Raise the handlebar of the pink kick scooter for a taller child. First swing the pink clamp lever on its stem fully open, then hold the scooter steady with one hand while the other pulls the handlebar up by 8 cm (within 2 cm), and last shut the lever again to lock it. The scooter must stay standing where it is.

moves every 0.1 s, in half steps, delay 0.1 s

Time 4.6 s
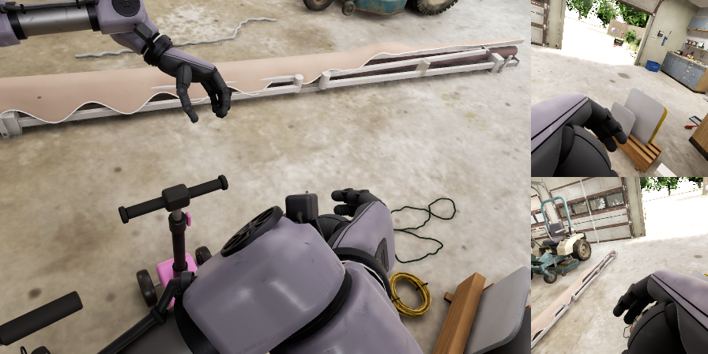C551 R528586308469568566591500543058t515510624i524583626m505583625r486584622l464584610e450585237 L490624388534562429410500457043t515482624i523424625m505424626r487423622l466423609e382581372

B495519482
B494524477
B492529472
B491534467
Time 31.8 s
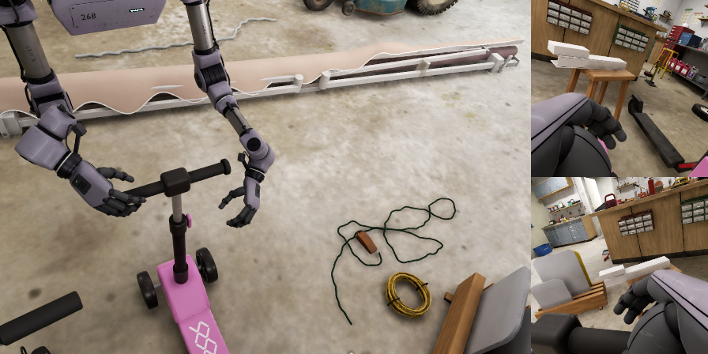C551 R446689384568563537548500412059t515510624i524586625m505583625r486583621l464584610e373695455 L507746409429559462453500588050t515486624i523421625m505420625r486420622l465420610e483693510

R459456479i500498500 L523490511502500496500
R467466482 L517492511
R483482491 L510498507
hold
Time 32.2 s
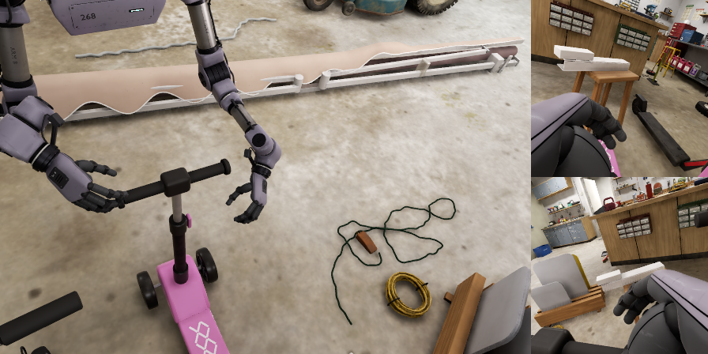C551 R438680380568563537548500412058t515510624i524584625m505583625r486584621l464584610e358693444 L512744411430561462453500588050t515486624i523421625m505420625r486420622l465420610e486693512

L502500500
hold
hold
hold
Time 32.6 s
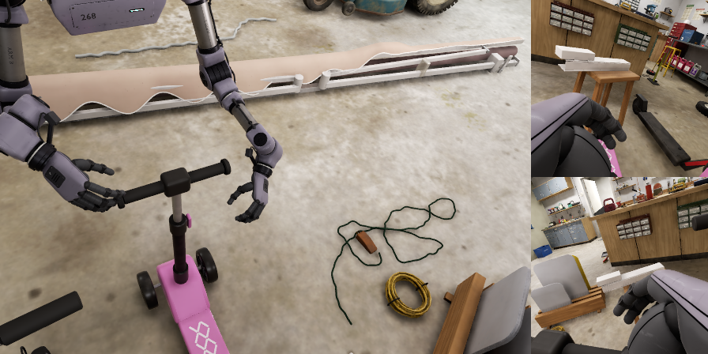C551 R438679379568563537548500412058t515510624i524583625m505583625r486584621l464584610e357693443 L513744412430561463453500588050t515486624i523421625m505420625r486420622l465420610e487692512

hold
R500500500
hold
hold
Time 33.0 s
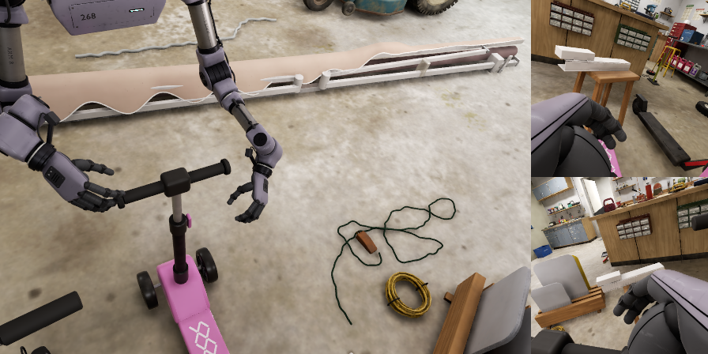C551 R438679379568563537548500412058t515510624i524583625m505583625r486584621l464584610e357693443 L513744412430561463453500588050t515486624i523421625m505420625r486420622l465420610e487692512

hold
hold
hold
hold
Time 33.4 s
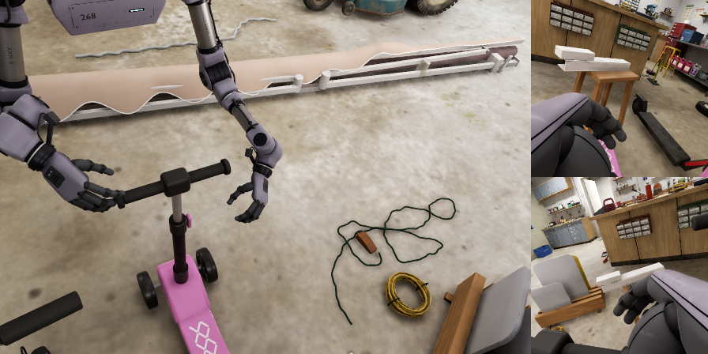C551 R438679379568563537548500412058t515510624i524583625m505583625r486584621l464584610e356693443 L513744412430561463453500588050t515486624i523421625m505420625r486420622l465420610e487692512

done
